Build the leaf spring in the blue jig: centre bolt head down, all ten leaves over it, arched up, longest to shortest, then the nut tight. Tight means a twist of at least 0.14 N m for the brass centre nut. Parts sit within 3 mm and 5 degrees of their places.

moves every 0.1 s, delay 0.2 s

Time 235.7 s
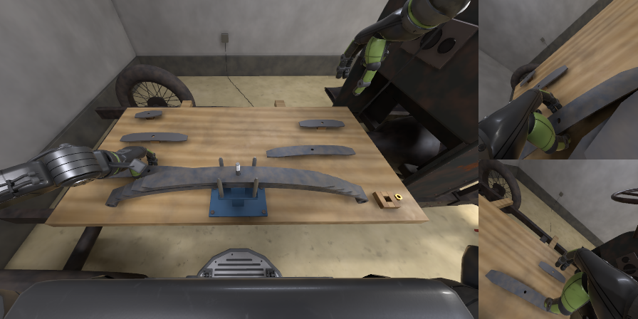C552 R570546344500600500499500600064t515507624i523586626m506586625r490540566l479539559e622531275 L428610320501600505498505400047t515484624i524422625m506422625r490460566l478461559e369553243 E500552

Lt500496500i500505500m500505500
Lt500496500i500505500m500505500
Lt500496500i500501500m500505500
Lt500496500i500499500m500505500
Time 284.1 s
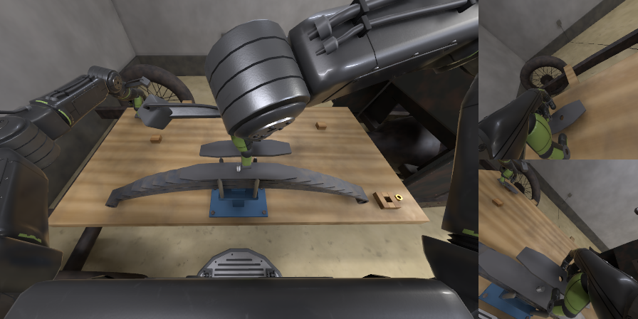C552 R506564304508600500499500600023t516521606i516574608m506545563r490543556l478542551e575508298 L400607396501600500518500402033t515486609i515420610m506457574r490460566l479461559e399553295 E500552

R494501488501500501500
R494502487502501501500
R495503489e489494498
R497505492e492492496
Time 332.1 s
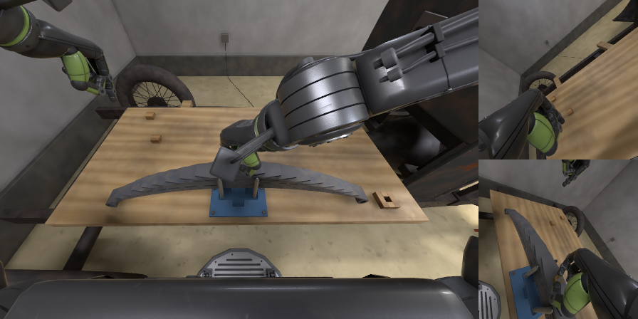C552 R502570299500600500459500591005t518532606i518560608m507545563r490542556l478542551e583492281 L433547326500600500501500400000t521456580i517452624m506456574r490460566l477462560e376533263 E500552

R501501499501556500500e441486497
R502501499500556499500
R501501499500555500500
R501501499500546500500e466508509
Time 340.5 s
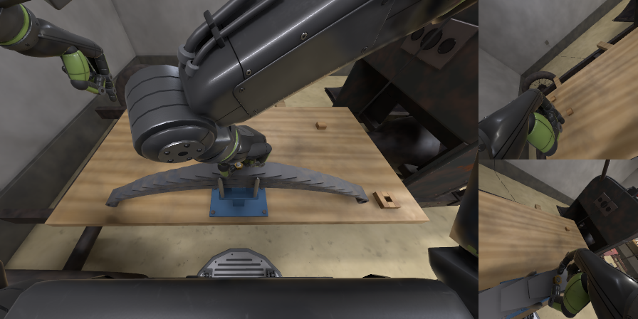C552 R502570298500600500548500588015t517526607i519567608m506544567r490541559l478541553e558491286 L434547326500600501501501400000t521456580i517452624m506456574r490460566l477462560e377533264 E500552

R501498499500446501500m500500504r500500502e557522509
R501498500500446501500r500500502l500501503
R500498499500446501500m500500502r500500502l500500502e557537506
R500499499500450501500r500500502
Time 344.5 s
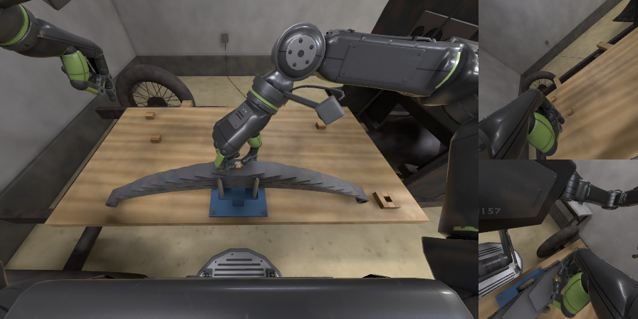C552 R502570299501600500404501473004t518532606i518560609m506543567r490540559l479540554e598524296 L433546326500600500501500400000t521456580i517452624m506456574r490460566l477462560e376533263 E500552

R501499498500541500500
R501499499500540500500e488452473
R501499499500539500500m500501499r500501499l500501499
R502499498500540500500e471457477
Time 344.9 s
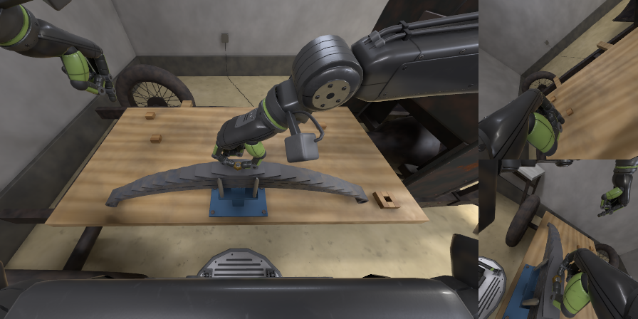C552 R501570299501600500407501537004t518532606i519560609m506543564r490541557l478541552e597505285 L433547326500600500501500400000t521456580i517452624m506456574r490460566l477462560e376533263 E500552

R502499498500541500500
R501500499500546499500i501491495m500501499r499501499
R501500499500552499500e441466480
R501500499501556499500e441481494
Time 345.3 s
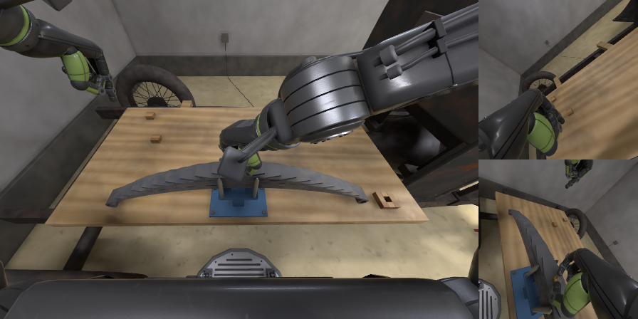C552 R502570299500600500454500589005t518532606i519560609m506545563r490542556l478542551e582489276 L433547326500600500501500400000t521456580i517452624m506456574r490460566l477462560e376533263 E500552

R501499499501557499500e446499513
R501500499500557499500
R501500500500556500500e449500502
R501500499500548500500e465510513
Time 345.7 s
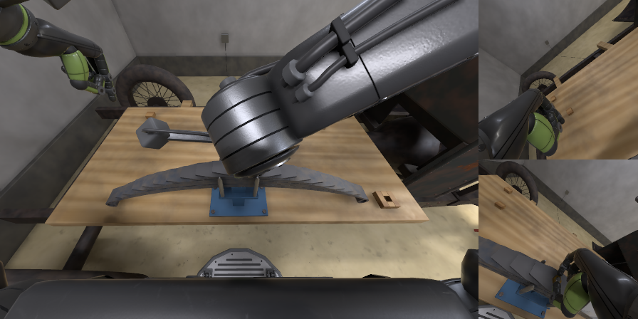C552 R502570299500600500537500593005t518532606i518560609m506545562r490543556l478542551e559484276 L433546326500600501501501400000t521456580i517452624m506456574r490460566l477462560e377533263 E500552

R501500499499537499500e481520526
R501500499499522499500e491518522
R501500499499508500500
hold
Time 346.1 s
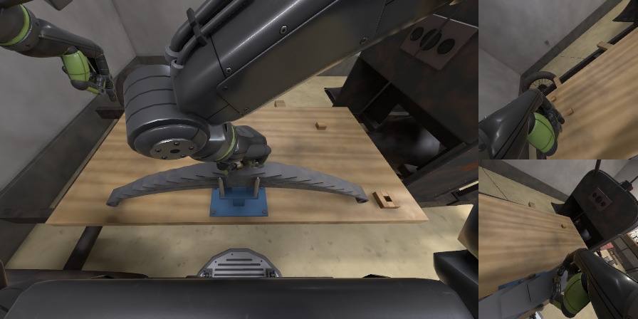C552 R502570298500600501579499561005t518532607i518560609m506545562r490543556l478542551e549489283 L434547326500600501501501400000t521456580i517452624m506456574r490460566l477462560e377533264 E500552

hold
hold
hold
R500500499499498500500t500504498i501494497e500503504
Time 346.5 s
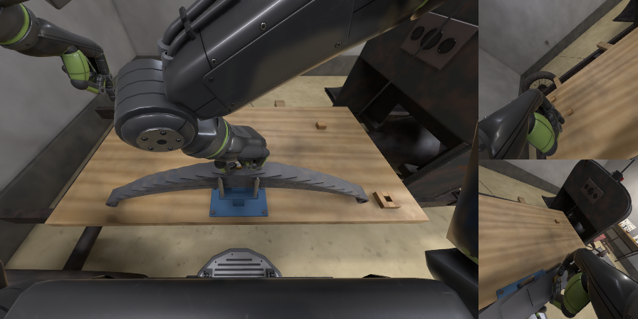C552 R502570298500600501581500559005t518532607i518560609m506545562r490543556l478542551e549489284 L434546326500600501501501400000t521456580i517452624m506456574r490460566l477462560e377533264 E500552

R500500499500495500500t500501499i500498499e503505507
R501499500500494500500t500498500i500502500
R501499500500493500500t500496502i500504500
R501499499500485500500t499493500i499508500m500500501r500500501l500500501
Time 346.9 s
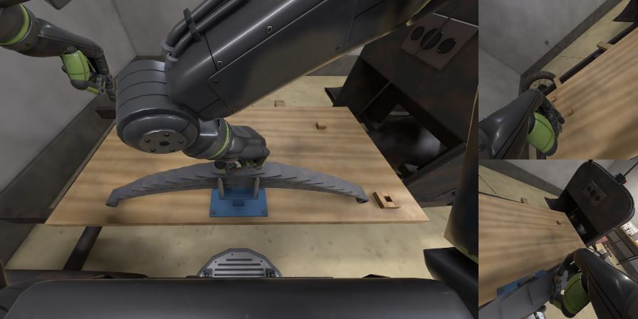C552 R502570298500600500577500564007t518531606i518560608m506545562r490543556l478542551e550491285 L433546326500600501501501400000t521456580i517452624m506456574r490460566l477462560e377533263 E500552

R501499499500475500500t499496500i499506500m500499505r500500503l501498503
R501498499499462501500t500499499m500498507r500499504l501497504e530508510
R501498499499451501500i500500499m500498508r500498507l500499504
R501499500500446501500m500500506l500500503
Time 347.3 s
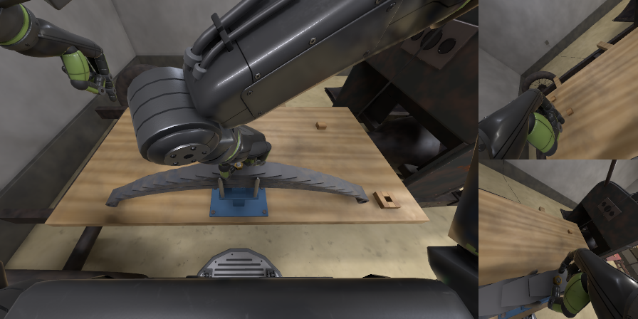C552 R502570298500600500548500587014t517526607i517567609m506544567r490542559l479540554e559492288 L434547326500600501501501400000t521456580i517452624m506456574r490460566l477462560e377533264 E500552

R501499500500445501500m500500504r500501503l500500503
R501498499500446501500r500500502
R500498499500446501500m500500502e556537504
R500499500500449501500l501500501
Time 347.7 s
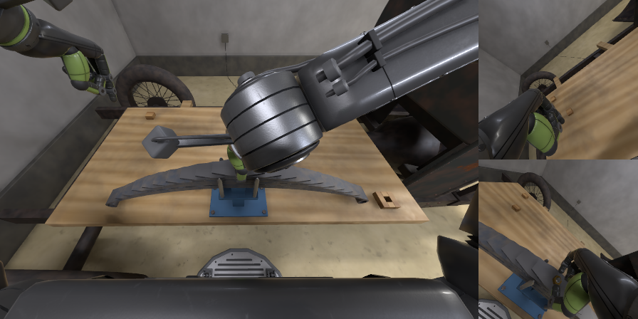C552 R502570299500600500468500595013t518527607i517567608m506543573r490541564l478540558e582504293 L433547326500600501501501400000t521456580i517452624m506456574r490460566l477462560e376533263 E500552

R501499500500453501500r500499501l501500501
R501499500500455501500
R500499500500456502500r500500501l500499501
R499499500500456502500e505546515
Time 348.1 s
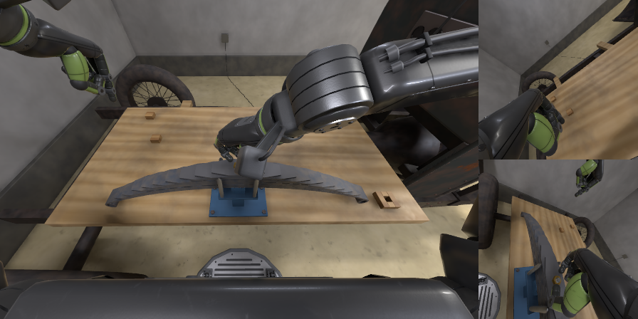C552 R502570299501600500409501541013t518527607i517567608m506543574r490540566l479540559e599520294 L433546326500600501501501400000t521456580i517452624m506456574r490460566l477462560e376533263 E500552

R500499500500455501500
R501500500500453500500
R501499499500450500500
R500499498500447500500
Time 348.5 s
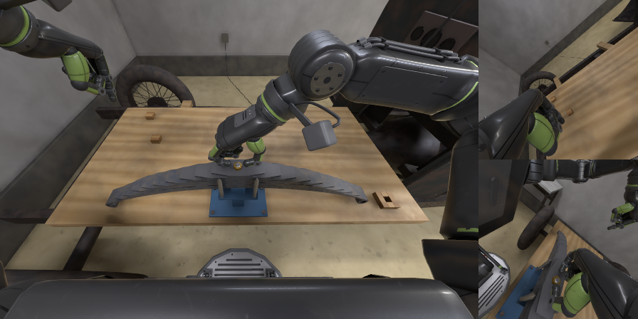C552 R502570299500600500404500472013t518527607i517567608m506543574r490540566l478539560e597537301 L433547326500600500501500400000t521456580i517452624m506456574r490460566l477462560e376533263 E500552

R500500498501445501500
R500500498501445500500e454509518
R501500498501445500500
R501499498501446500500e454491510
